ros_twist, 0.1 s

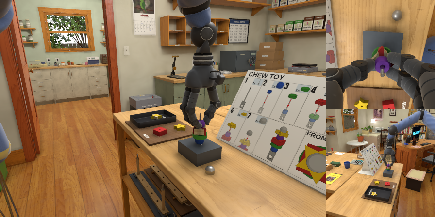R 549 -598 128, 0 0 -100, -88 47 0, 19, tips 0 -21 176, 15 21 178, -15 21 178. Base. Camera -42 -854 354, 79 54 -28, 56 -83 -2

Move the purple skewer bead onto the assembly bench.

twist: {linear: {x: 0.001, y: -0.004, z: 0.079}, angular: {x: 0.00, y: 0.00, z: 0.00}}
gripper: {position: 0.004}
thumb: {thumb_x: 0.000, thumb_y: 0.000, thumb_z: 0.000}
index: {index_x: 0.000, index_y: -0.010, index_z: -0.003}
middle: {middle_x: 0.000, middle_y: 0.000, middle_z: 0.000}
cmd_vel: {linear: {x: 0.000, y: 0.000}, angular: {z: 0.00}}
